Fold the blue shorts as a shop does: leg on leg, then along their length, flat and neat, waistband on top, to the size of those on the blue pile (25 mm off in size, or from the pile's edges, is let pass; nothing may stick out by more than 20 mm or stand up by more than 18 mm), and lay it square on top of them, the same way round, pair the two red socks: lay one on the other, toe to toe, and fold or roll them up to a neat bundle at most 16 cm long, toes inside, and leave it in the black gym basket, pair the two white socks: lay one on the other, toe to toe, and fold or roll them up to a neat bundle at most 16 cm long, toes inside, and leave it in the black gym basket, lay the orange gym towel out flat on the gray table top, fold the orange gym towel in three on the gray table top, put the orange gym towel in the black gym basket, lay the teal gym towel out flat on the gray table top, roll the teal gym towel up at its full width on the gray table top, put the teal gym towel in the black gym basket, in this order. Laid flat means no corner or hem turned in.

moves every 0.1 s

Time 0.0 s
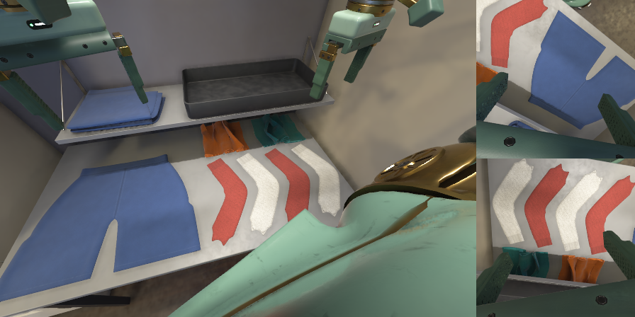C550 R551550336501600500418501443110e595481281 L445542304499600500418500443110e408495243 E465550

hold
E509499
E531498
E563496
E596494
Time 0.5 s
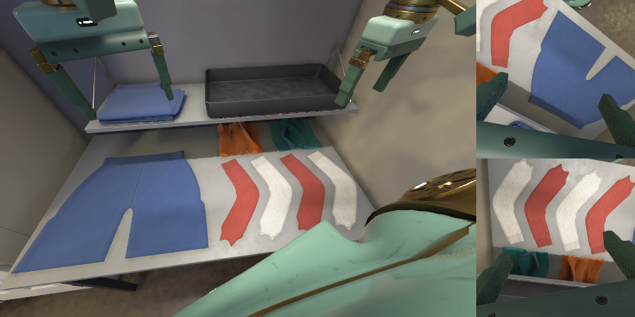C549 R568550326501600500410501457110e603481264 L459542312499600500410500457110e412495257 E474549

E622492
E637491
E639491
E628491
E604493
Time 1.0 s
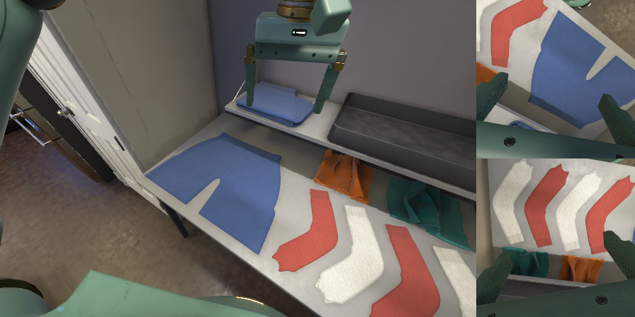C547 R616551255500600499404501527110e602482186 L524543316500600501404500527110e453496306 E515546

E570495
hold
hold
hold
hold
hold
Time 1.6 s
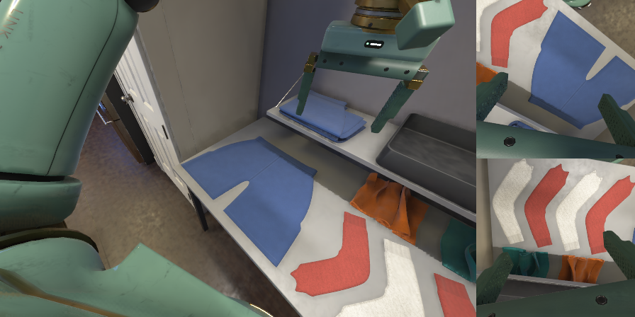C546 R619551233500600499410501544110e593482168 L540544310500600501410500544110e468496312 E526546

hold
hold
B501502500
B502510500
L499500501 B505520500
R496498502 B508530500
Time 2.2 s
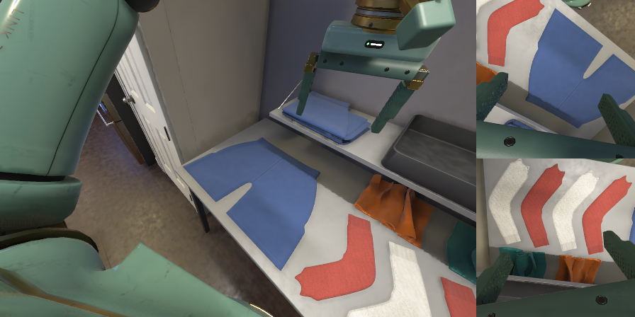C546 R619552233500600500410500544110e593482167 L540544310500600501410499544110e469497312 E526546

L496500503 B509540500
B511548500
B513554500
B515558500
B516563500
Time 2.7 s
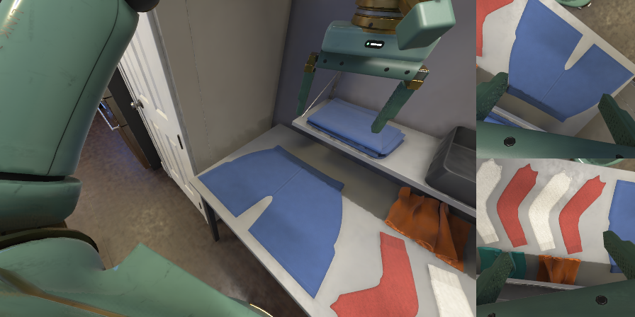C546 R619551233500600499410500544110e595482166 L540544310500600501410499544110e471496310 E526546

B515564500
B515563500
B515561500
B514557500
B512551500
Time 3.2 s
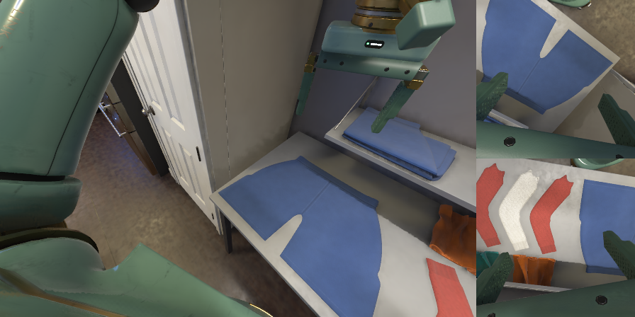C546 R619551233500600499410501544110e595482165 L540544310500600501410500544110e471496310 E526546

B510542500
B509534499
B506524499
B503513500
hold
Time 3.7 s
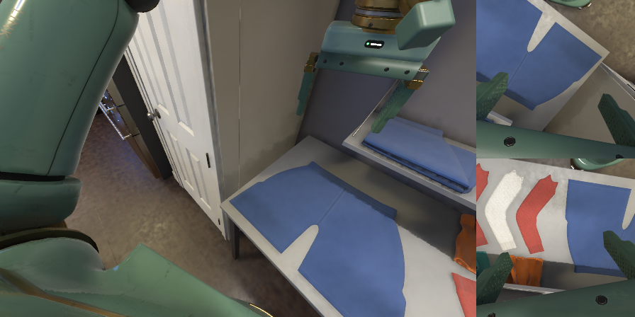C546 R619551233501600499410501544110e593482167 L540544310500600501410500544110e469496312 E526546

hold
hold
hold
hold
E494503
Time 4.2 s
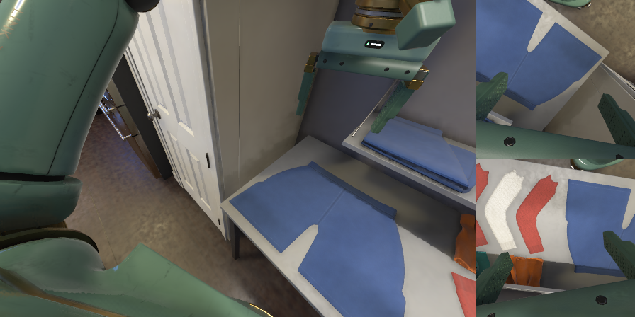C546 R619551233500600499410501544110e593482167 L540544310500600501410500544110e469496312 E526546

E472510
E440522
E408534
E384543
E375546
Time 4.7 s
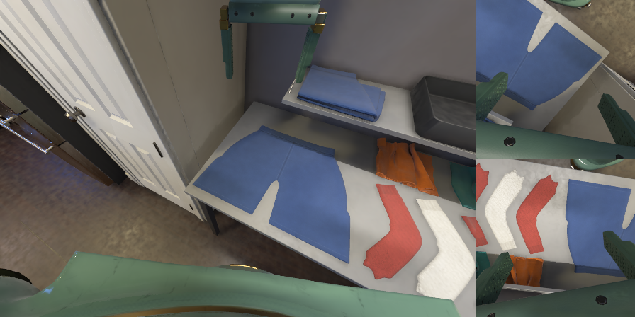C555 R606548283501600499400501504110e608479212 L503540321500600501400500504110e436493295 E502555

E383543
E406534
E442521
hold
hold
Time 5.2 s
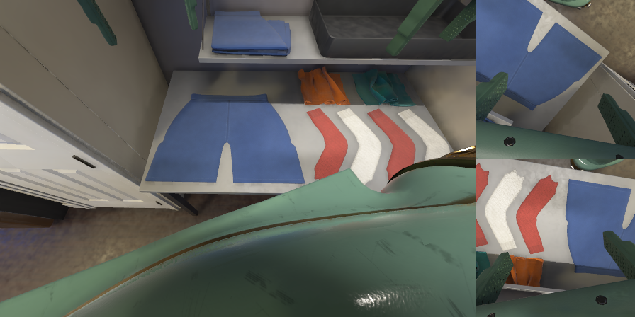C563 R576545323501600500406501465110e605476258 L466537318499600500406500465110e415490268 E479563

hold
hold
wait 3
R500502500 L500502500
R500507500e500508501 L500507500e500505500
R500513500e500515501 L500513500e500511500
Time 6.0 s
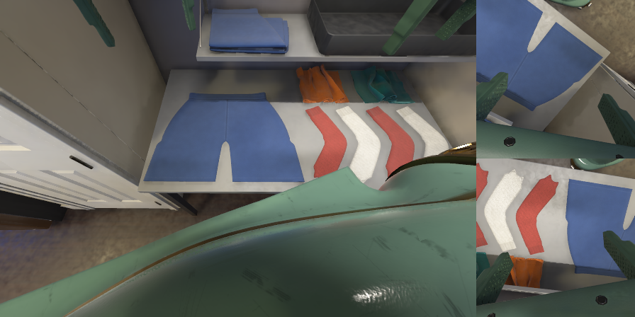C563 R575545323501600500406501465110e606475259 L466537318499600500407500464110e415489267 E479563

R500518500e500520500 L500518500e499516501
R500522500e500521501 L499522500e498518502
R500525500e501522503 L499526500e497520503
R500523500e500522503 L500523500e498519503
R499520500e499521501 L500520500e499518502
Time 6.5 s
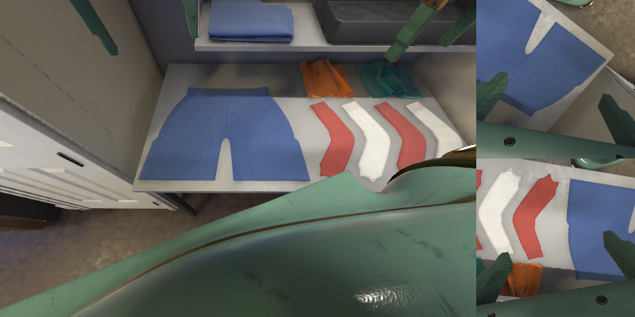C563 R576547320501600500406501465110e607476257 L467539315499600501407500464110e414488265 E479563

R499519500e498521501 L500520500e498518503
R500519500e499520501 L500520499499500500500e498518503
R500519499e499520500 L500519499e498518503
R500518499499500500500e498519500 L500517500e497517503
R500519500e498520501 L500519500e497519503
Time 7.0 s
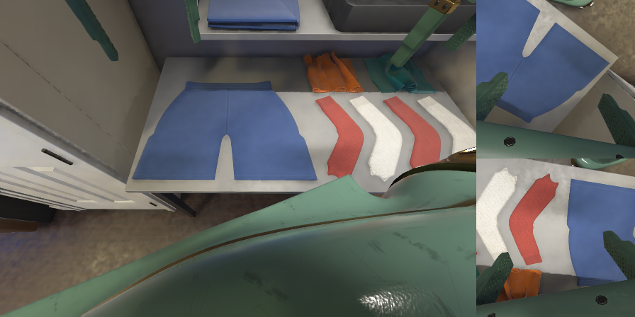C563 R578546317501600499406500465110e608476253 L468539312499600500407499464110e414487264 E479563

R500520500e499522500 L500520500e496520504
R500520500e500523500 L500520500e496520504
R500520500e501524500 L500520500e496519504
R500520499e502524500 L500519499e496520504
R500519499e502524499 L500518499e495519504
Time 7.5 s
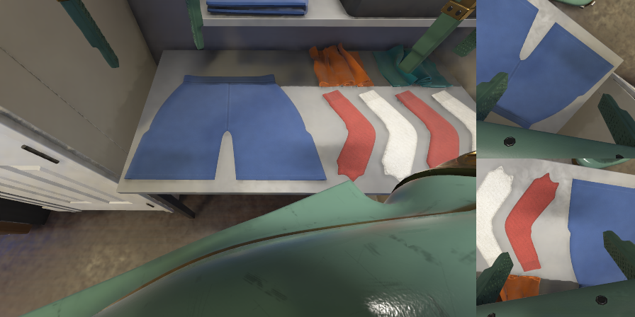C563 R579546313501600499406500465110e610477249 L469539308499600500407499464110e414486262 E479563

R500518499e502525500 L500518499e496519504
R500519499e503527500 L500520499e496520505
R501520500e505529501 L500520499e495521505
R501519500e507531501 L500518500e495520505
R500515499e507532501 L501515499e496518504
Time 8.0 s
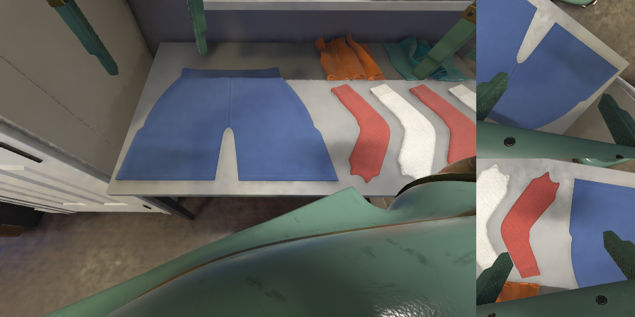C563 R581545308500600499406500465110e614481244 L471538303499600500407499464110e414485259 E479563

R500510498501500500500e508529501 L501510498e498514503
R500505498e507519500 L500504498501500500500e498507501
Re503506501
hold
hold
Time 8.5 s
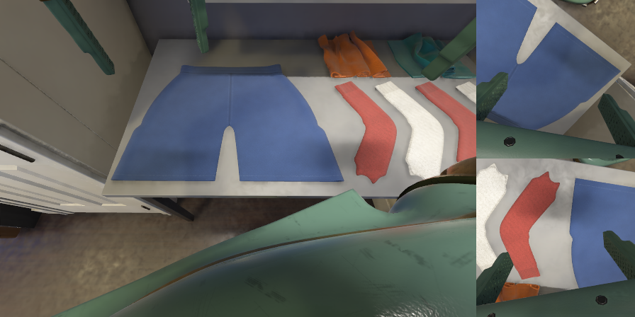C563 R582544306500600500406500465110e617486243 L472536301499600501407500464110e413486259 E479563

hold
hold
B502502503
B507505510
B513509520
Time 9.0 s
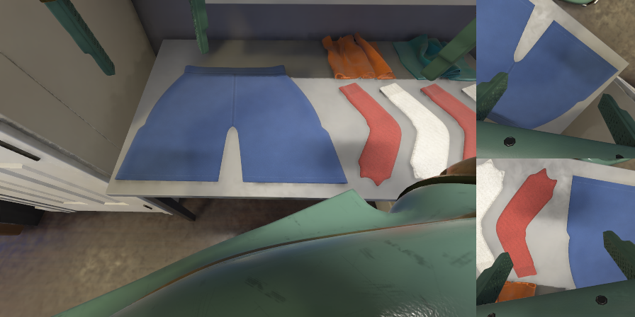C563 R582544306500600500406500465110e618486242 L472536301499600501407500464110e414486259 E479563

R498500501 B518513528
B521516532
B521516533
B519515531
B516512525
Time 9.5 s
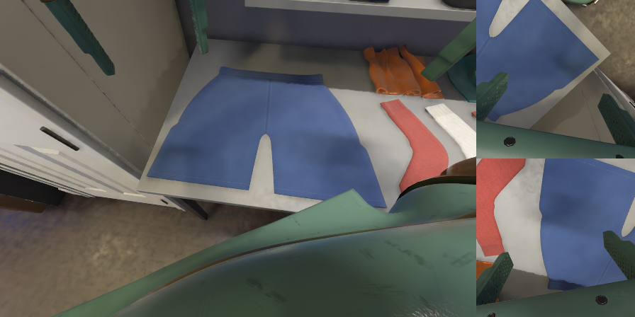C563 R582544306501600500406500465110e619486241 L472536301500600501407500464110e415486259 E479563

B511508516
hold
hold
L502500498500500500495
L498508497502502500500
